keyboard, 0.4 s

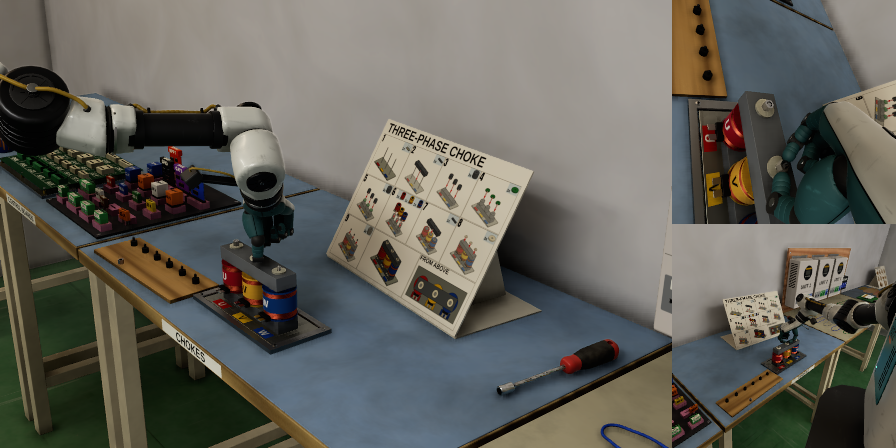R -130 562 1328, 0 100 0, 1 0 100, 4, tips 18 34 106, 18 61 108, 7 44 74, -10 41 66, -21 39 59. Base. Camera 663, 0 35 94, 100 1 0

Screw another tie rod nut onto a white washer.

> w1 q2 x1
